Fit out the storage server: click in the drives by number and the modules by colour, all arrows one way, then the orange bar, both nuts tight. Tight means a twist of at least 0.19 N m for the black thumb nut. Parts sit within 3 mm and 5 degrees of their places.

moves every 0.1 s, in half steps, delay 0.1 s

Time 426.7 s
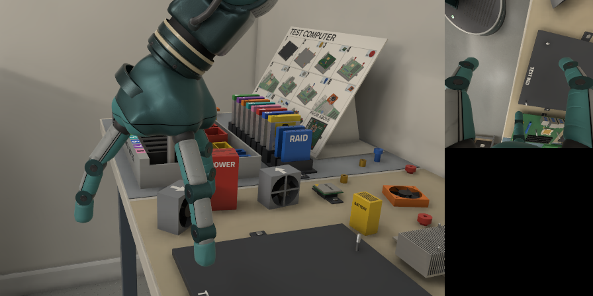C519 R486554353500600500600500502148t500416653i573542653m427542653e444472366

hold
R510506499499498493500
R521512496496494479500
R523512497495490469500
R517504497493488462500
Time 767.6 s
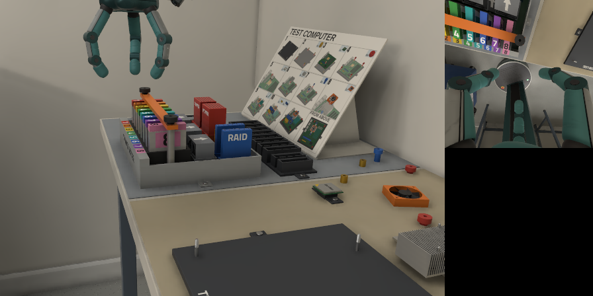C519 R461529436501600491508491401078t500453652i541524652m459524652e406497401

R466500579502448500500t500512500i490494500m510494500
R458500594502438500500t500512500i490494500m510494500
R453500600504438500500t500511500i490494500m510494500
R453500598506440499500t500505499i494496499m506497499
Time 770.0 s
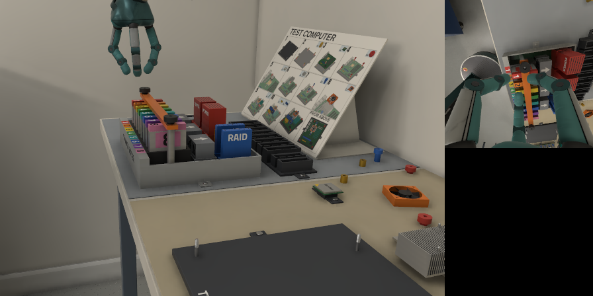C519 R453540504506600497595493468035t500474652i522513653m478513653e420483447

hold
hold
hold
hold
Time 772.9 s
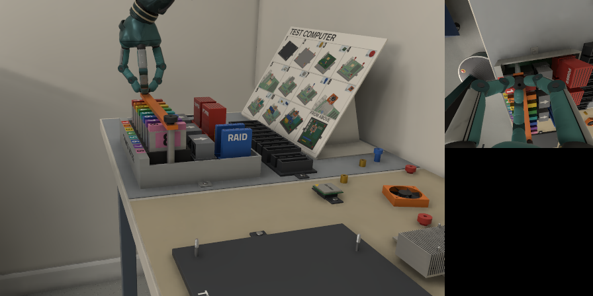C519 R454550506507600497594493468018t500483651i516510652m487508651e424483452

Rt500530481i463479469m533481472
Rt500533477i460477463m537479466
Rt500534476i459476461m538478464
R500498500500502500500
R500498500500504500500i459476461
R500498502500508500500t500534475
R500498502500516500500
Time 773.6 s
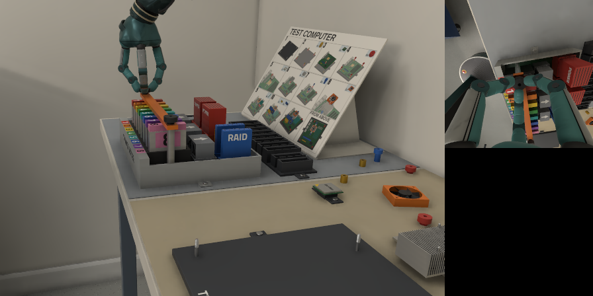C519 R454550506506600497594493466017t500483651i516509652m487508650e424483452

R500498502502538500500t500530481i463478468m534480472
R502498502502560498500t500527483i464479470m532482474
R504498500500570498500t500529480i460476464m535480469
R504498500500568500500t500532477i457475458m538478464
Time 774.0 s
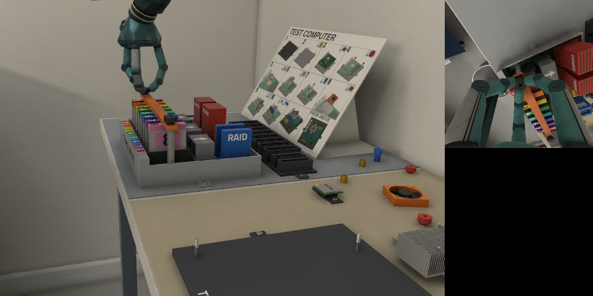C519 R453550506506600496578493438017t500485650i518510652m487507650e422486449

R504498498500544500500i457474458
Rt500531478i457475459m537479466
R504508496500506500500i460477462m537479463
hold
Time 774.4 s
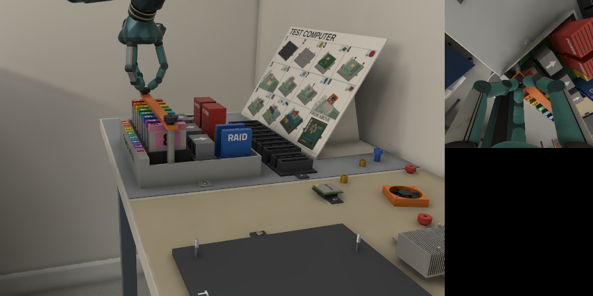C519 R454549507504600495561493421011t500490648i515509651m488507650e419489446

Rt500526481m537479464
R504508496498508500500
R504508496498532500500
R504508496498554500500i461477463
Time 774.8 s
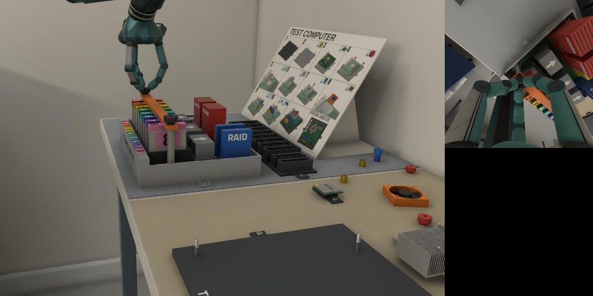C519 R454549507504600495557493418011t500490648i515509651m488507650e419489446

R505508494500542500500
hold
hold
R503508494498506502500t500525482i462478465m536479466
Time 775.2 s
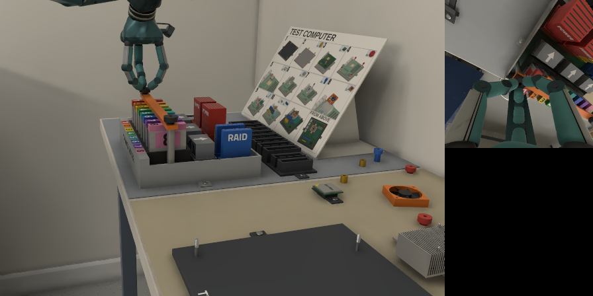C519 R454549507503600495539494408011t500489648i515508651m488507650e417492443

Rt500517489i470483476m528484477
Rt500499499i490494493m508496494
Rt500486504i506503501m492505501
Rt500483505i509505502m489506502
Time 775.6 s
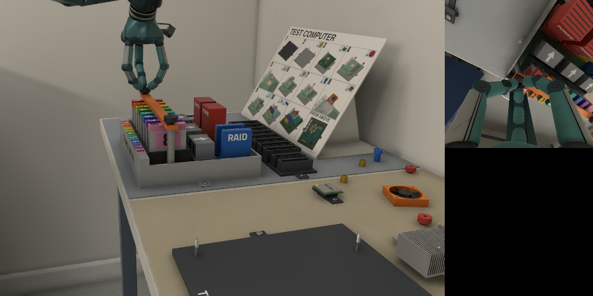C519 R454549507502600494538494408012t500489648i514508650m487507650e417492444

R500508496t500482506i511506503m487507503
Rt500488504i506503502m494504502
Rt500498500
Rt500503499i499500500m501500500
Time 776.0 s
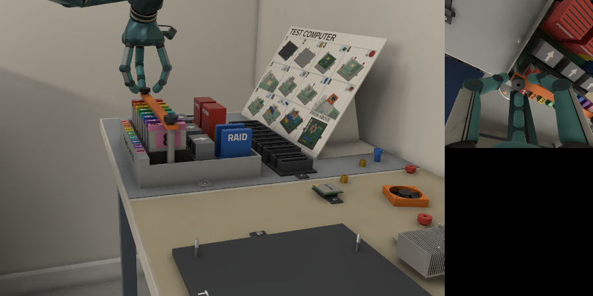C519 R454550506502600494537493407040t500470654i523514653m476514652e417492443

hold
hold
hold
R500474500t500497500i502501500m498501500
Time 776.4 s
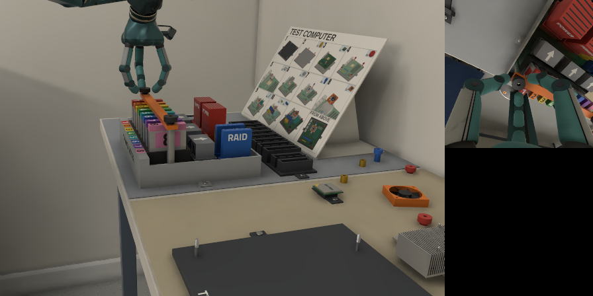C519 R454550506502600494537493407036t500473652i523513653m477513652e417492443

R496448496t500492500i507504500m493504500
R488434481t500487500i512507500m488507500
R476434463t500484500i515509500m485509500
R467440450t500486500i513508500m487508500
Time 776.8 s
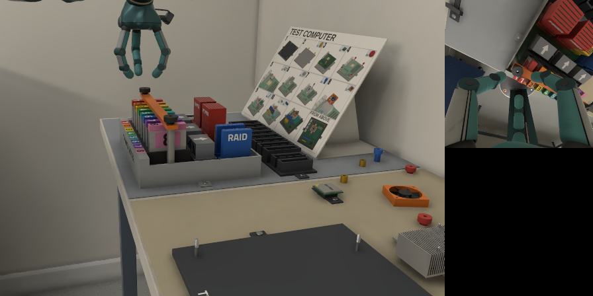C519 R452539504502600494537493407056t500463653i531518653m469518653e416493442

R462452444
R467468452498500500500
R477480467
R490490485
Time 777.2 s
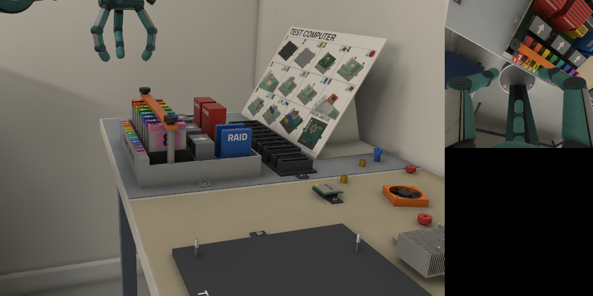C519 R445530493503600494537493407079t500452653i541524653m458524653e411497435

R498496496
hold
hold
hold
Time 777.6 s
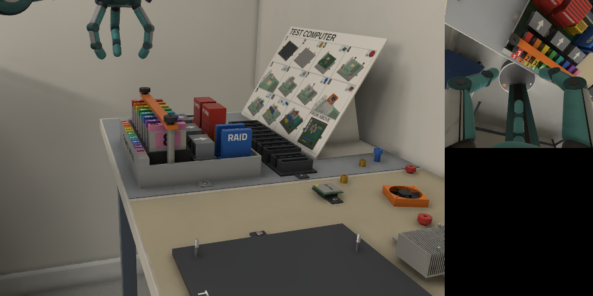C519 R444529492503600493536493407080t500452653i542524653m458524652e410498434

hold
hold
hold
hold
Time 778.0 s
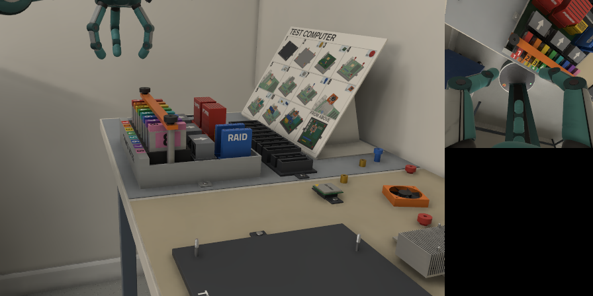C519 R444529492503600493537493407080t500452653i542524653m458524652e410498434

hold
hold
hold
hold
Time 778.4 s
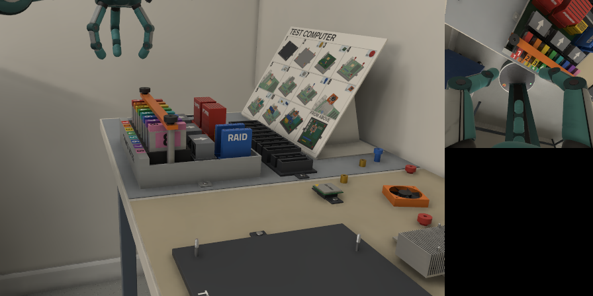C519 R444529492503600493537493407080t500452653i542524653m458524652e410498434

done
